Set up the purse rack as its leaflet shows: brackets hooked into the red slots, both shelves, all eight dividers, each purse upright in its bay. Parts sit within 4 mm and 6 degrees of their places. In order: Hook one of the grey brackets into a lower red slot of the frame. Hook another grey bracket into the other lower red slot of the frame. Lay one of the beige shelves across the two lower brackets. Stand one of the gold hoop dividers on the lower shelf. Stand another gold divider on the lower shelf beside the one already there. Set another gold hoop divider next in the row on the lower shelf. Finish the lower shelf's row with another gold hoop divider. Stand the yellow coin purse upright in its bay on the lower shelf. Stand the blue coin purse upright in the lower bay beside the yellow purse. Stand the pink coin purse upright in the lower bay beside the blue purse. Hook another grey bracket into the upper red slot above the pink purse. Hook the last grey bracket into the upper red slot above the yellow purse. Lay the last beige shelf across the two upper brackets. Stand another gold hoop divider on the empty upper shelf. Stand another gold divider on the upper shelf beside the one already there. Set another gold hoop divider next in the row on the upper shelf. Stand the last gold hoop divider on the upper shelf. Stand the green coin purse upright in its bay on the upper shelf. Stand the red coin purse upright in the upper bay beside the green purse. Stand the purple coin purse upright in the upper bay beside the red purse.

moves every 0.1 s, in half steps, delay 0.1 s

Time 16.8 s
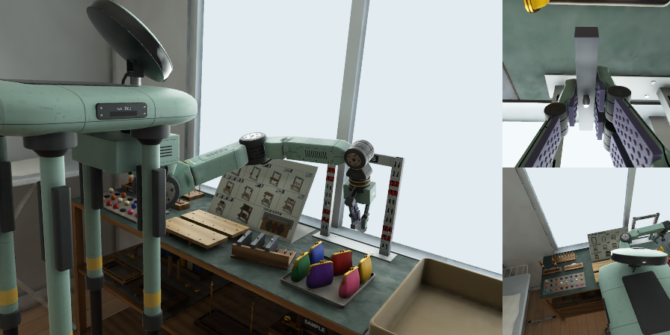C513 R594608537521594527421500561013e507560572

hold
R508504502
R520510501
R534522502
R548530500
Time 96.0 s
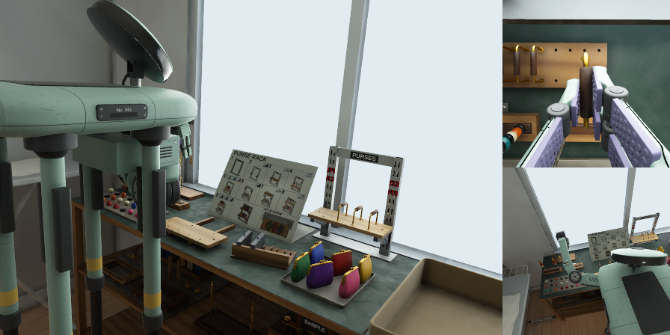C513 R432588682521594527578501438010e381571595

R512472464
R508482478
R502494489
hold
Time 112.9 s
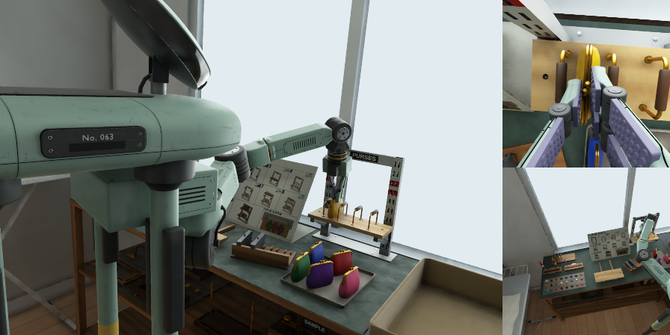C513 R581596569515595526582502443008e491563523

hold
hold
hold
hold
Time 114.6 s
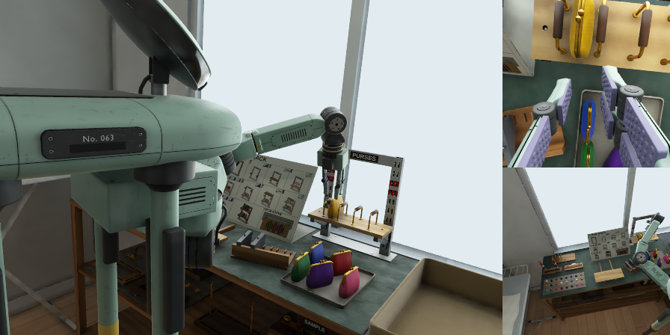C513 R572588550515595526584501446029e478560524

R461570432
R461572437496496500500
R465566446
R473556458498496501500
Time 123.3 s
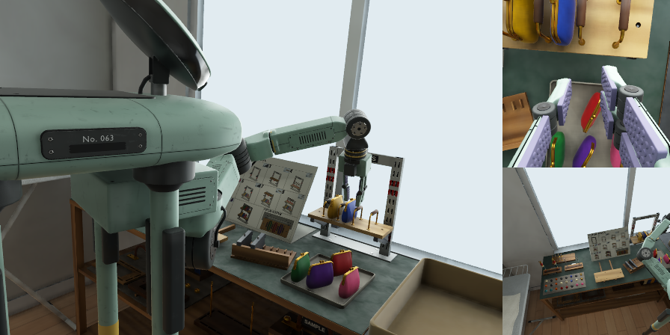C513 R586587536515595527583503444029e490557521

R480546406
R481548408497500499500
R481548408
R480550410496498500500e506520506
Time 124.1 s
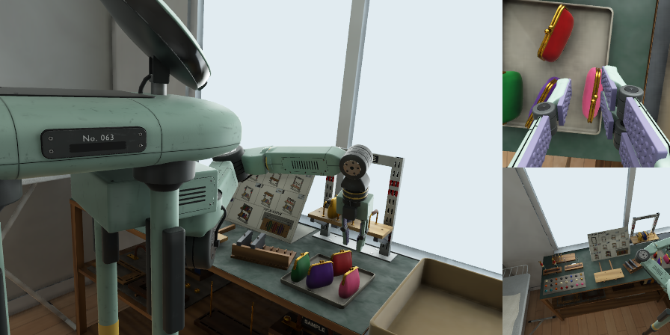C513 R578606497516595525584501445029e490564523

R495516474
R498508489
hold
hold
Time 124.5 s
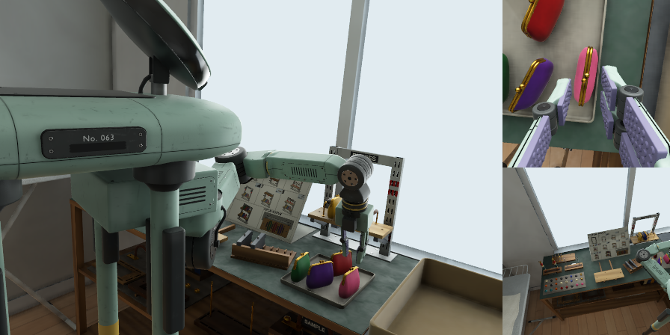C513 R576611489516596525584500445029e492565523

R500500500
R500502500
R501508502500504500500
R502516503500506500500
R502530506500508500500
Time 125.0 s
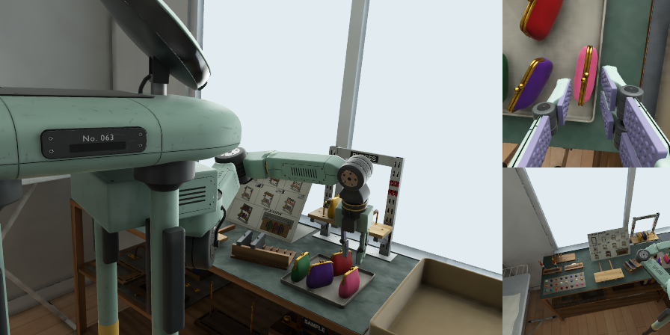C513 R576612489516596524583500444029e491565523

R503540508500510500500
R503542505500508500500
R501538502
R500526500
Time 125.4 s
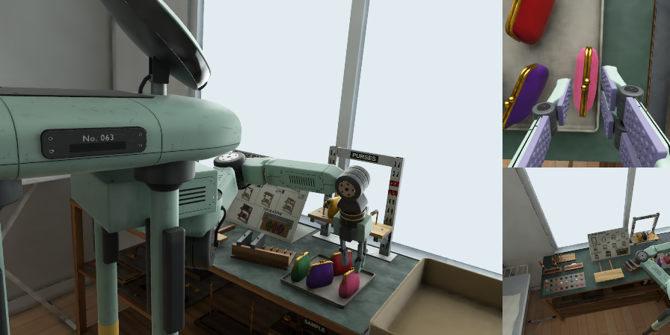C513 R577620490517596523580500439029e490569524

R498518501
hold
R500502500
hold
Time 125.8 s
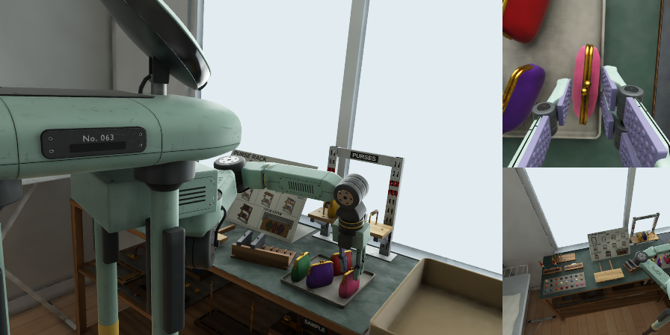C513 R577624490518596523579500439029e490571525

R500500500500500500478
hold
hold
hold
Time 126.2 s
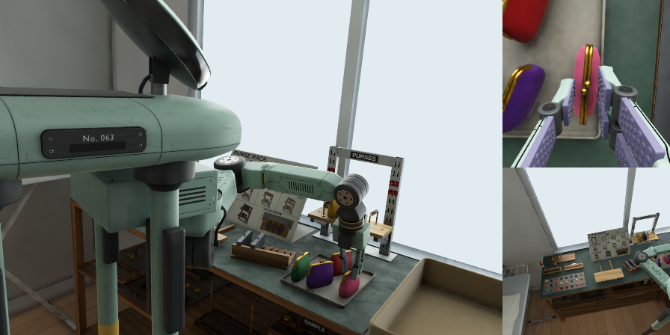C513 R577624490518596523579500439018e490571525

hold
hold
hold
hold
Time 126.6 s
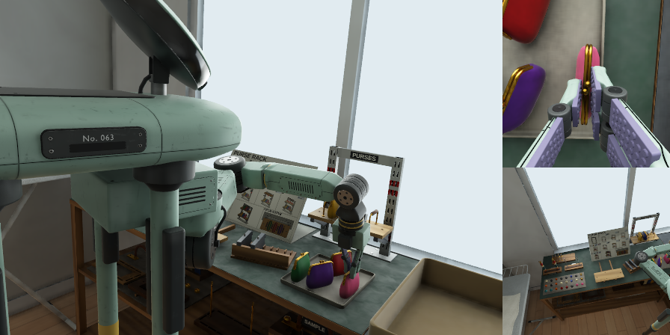C513 R577624490518596523579500439008e490571525

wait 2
R500496500
R500492500
R500480500
R501468502
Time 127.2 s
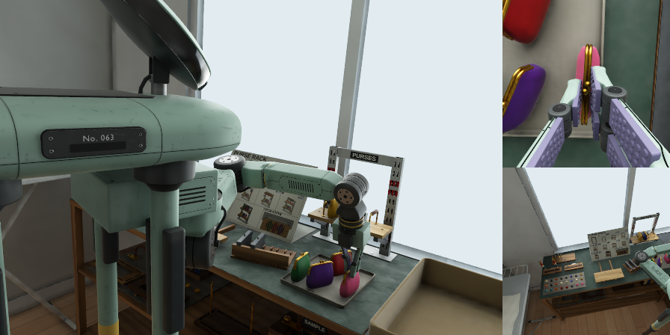C513 R577623490518596523579500439008e490571525

R503450505
R504438509
R507426522
R512420537501498502500
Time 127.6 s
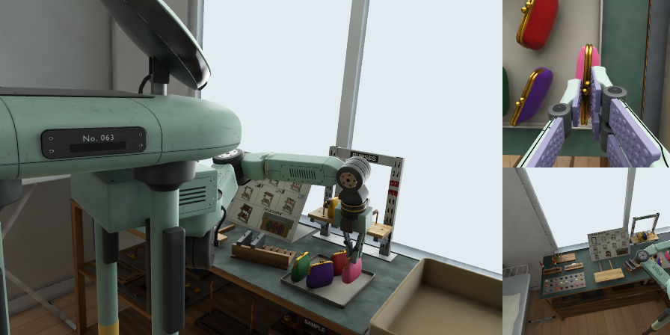C513 R577611492518596523579500439008e490566524

R518418553
R521420562503498501500e505470490
R524424570503496501500e508476490
R526430574
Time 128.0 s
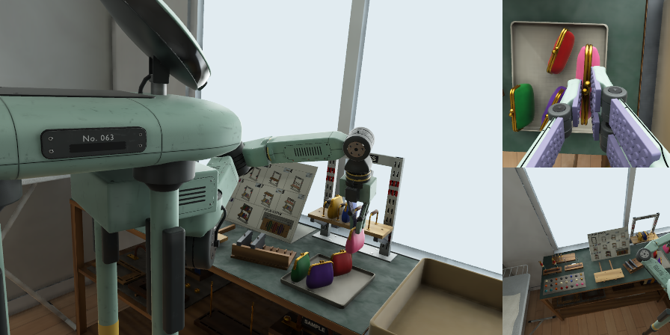C513 R580596502516596524580501440008e490559522

R528436580501498502500
R531440585503498501500
R532450586503496501500
R533458588503496501500
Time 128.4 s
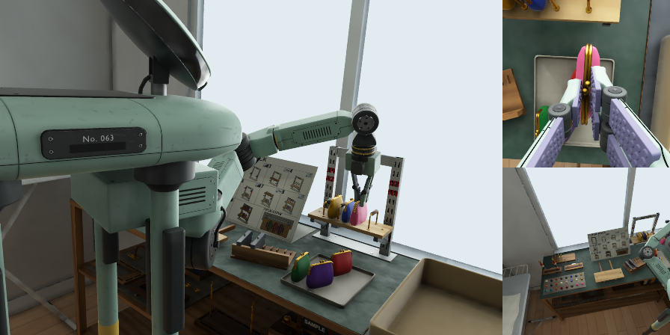C513 R587580521515596525581502442008e494554519

R537476590
R538496585504498500500
R535516573506498501500
R530526557
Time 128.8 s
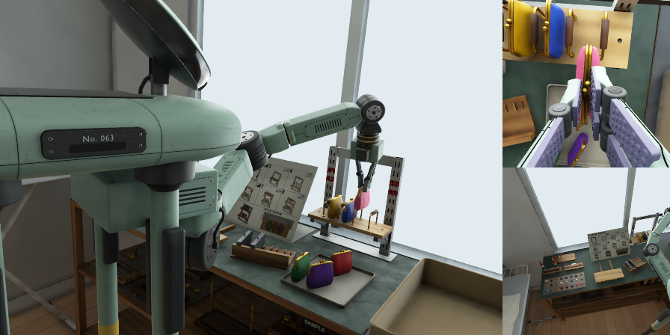C513 R594576539513596526583504444008e502552515

R520528535
R512524518
R506512506
R502504503
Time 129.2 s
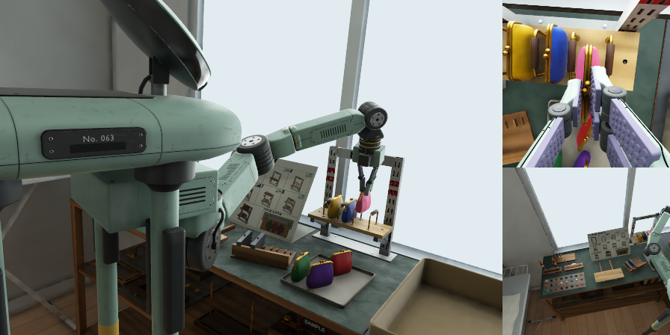C513 R598581546513596527583505444008e507554514

hold
hold
R504506502
R508514509499500498500
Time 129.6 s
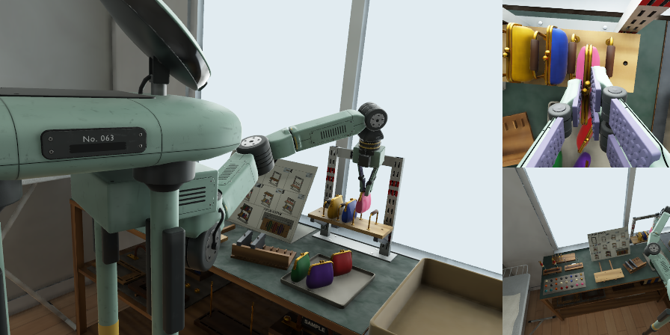C513 R598582546513595527583505444008e507554514

R514526517498500497500
R517534522497500495500
R515540519
R513542516
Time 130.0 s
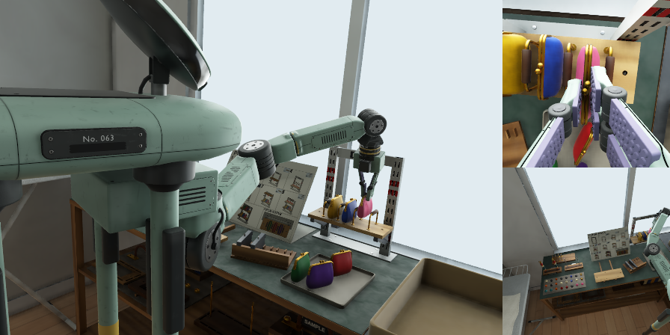C513 R601588550515596525583502444008e508557515

R508534509
R503528505
R501518502
R500512500
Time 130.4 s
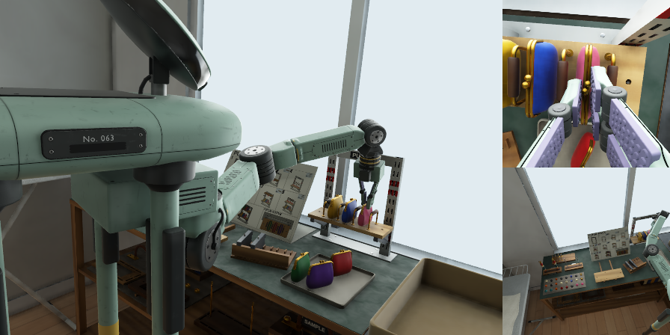C513 R603594552515596525583502444008e509561516

hold
hold
hold
R501502502500500500511
hold
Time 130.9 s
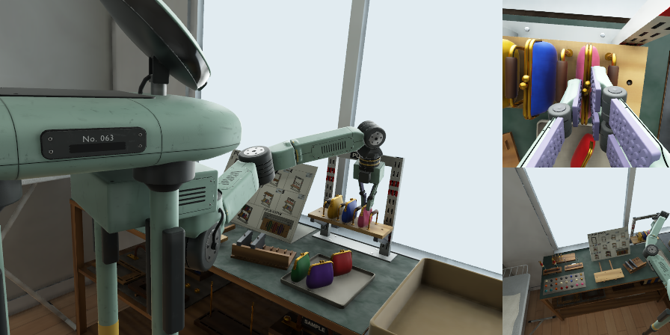C513 R603596552515595526583502444008e508562517

hold
hold
R499500498
hold
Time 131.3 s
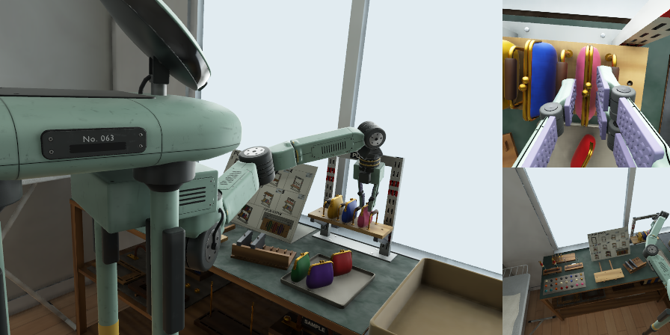C513 R603596552515595526583502444019e509562516

hold
hold
R500494500
R500486500
R499470498500502500500
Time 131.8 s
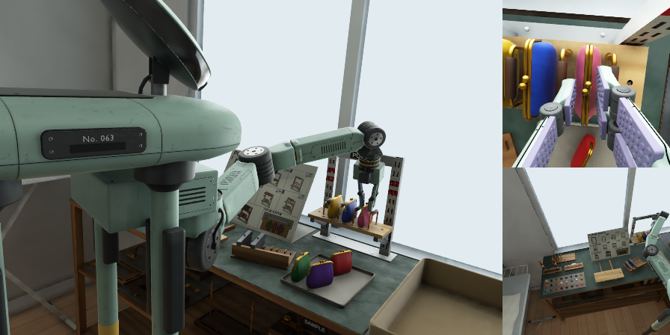C513 R603596552515595526583502444019e508562517

R497458495500504500500
R491448494498510501500
R484448494497516502515
R476456492495526503500
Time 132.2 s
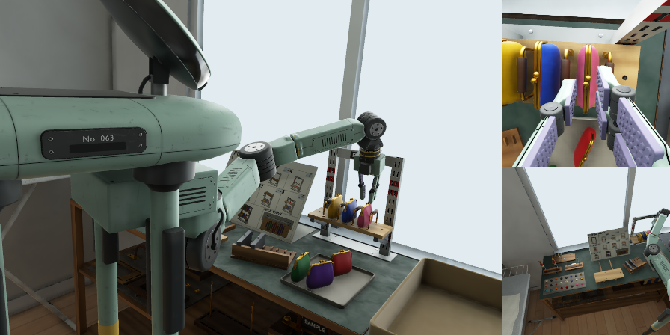C513 R602589551516595525581502442019e509558515

R468472492494532506500
R461486492494536506500
R456494491494538506500
R452502493495538508500
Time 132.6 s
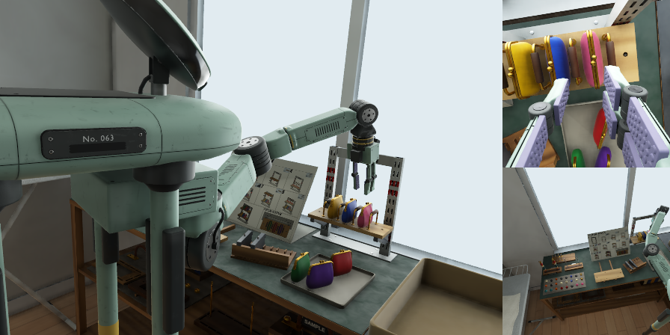C513 R595581549518597517565502424034e504555516

R454506492495536508500
R454508492494538509500
R454508492494538509500e471516514
R454510492497538509500
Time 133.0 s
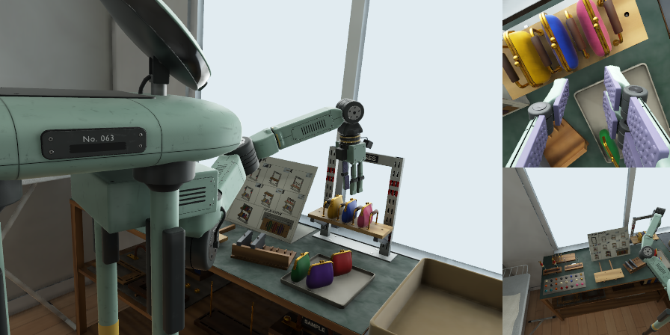C513 R585581547516598509542502409034e495557520

R455512493498538508500e463504509
R453512494498536508500e463490505
R453512494497536509500e464492504
R454514492498538511500
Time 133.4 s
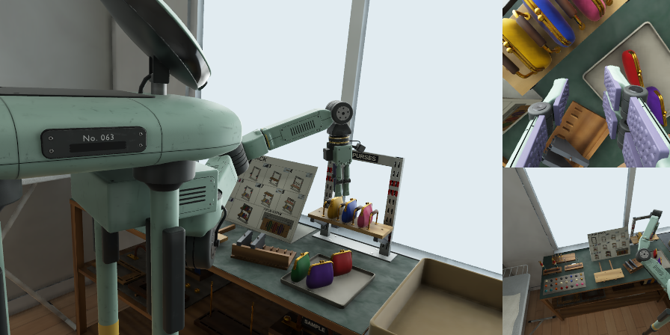C513 R575584546512599504515502401034e487558522

R457514492499538510500e466498503
R455514493501538509500e464488500
R453514494501538509500e465492501
R455514493501536509500e466502503
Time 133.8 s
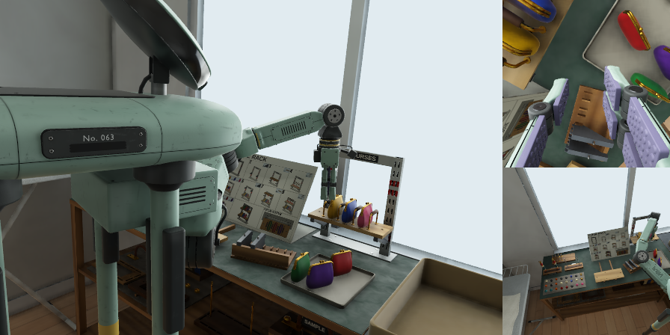C513 R567586544507600501490501401034e480557522

R455516493501538509500e466504503
R456516495503538508500e463490498
R456516495503536508500e461484494
R455518493504536509500e465492497
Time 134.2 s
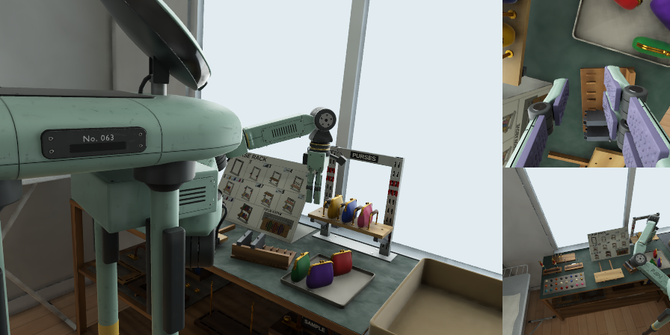C513 R556590542500600502459502409034e472556522

R455518493504538509500
R456518495504538507500
R456518495504538507500
R458518494504536507500
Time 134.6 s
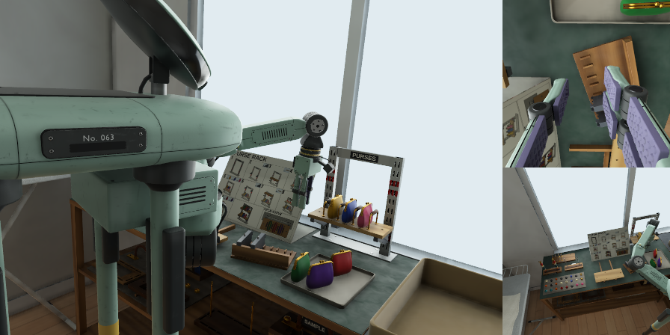C513 R548593541495600505438501422034e463556522

R459518496506536506500e459494491
R459520496506536506500e451480484
R458520494506538506500
R459520496508536505500
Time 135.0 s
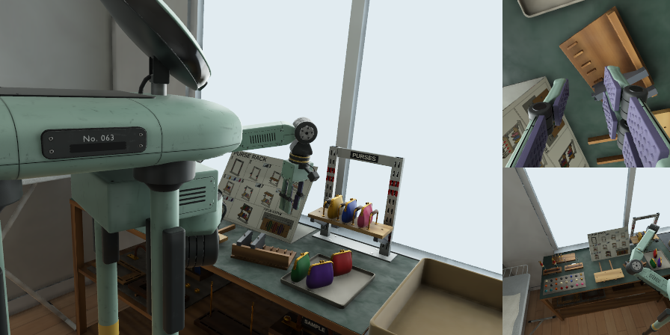C513 R537598540493599512417501445034e454555520

R460522497508536505500
R459522496507538503500
R461522494507538503500
R460524497508538502500
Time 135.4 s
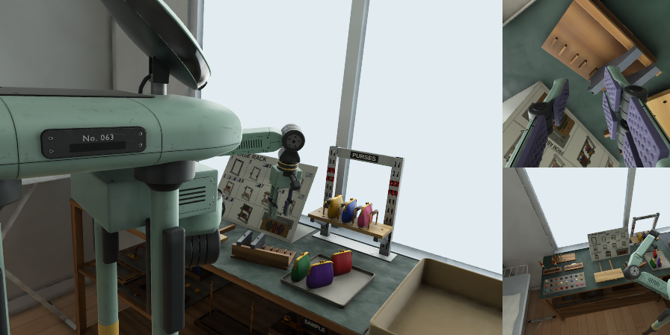C513 R529603539495598519405501470034e443558518

R460526497508538502500
R462526496508536502500
R465528497508536502500
R467530497507536500500
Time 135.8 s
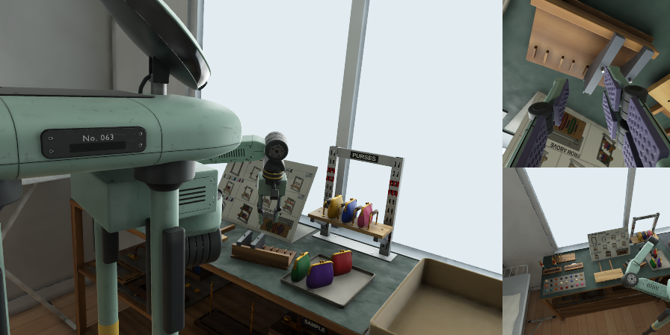C513 R520608538500596526400500498034e431564514

R467532497507538500500
R473530499506534498500
R481530500506528498500
R487524501504520500500
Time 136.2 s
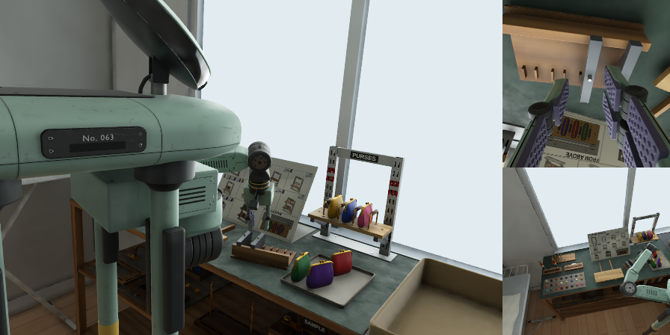C513 R513615537508595531403500525034e420571509

R493516500502512499500
hold
R498502501
hold
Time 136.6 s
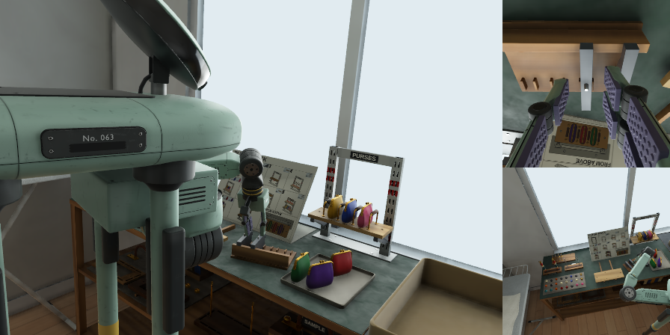C513 R512618537512594532406500535034e416575506

hold
R503506505
R506512513
R511522524501500502500
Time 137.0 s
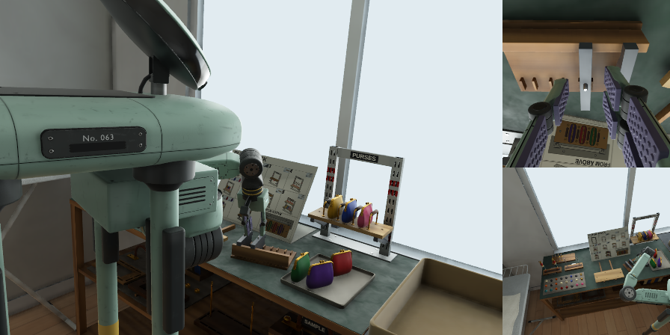C513 R512619538512594532406500535034e416575507

R512530533
R513536535
R512538530
R508536519
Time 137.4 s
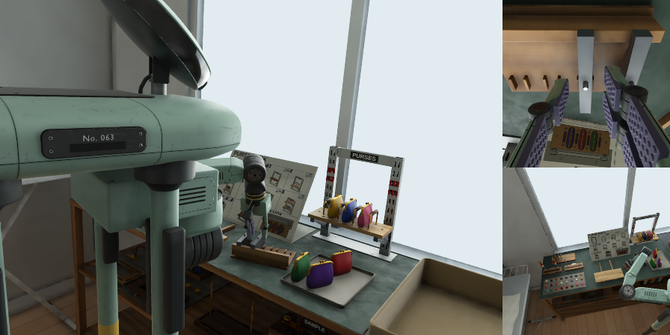C513 R514625544511594532406499535034e419578509

R504530509
R502522503
R501512502
R501506502
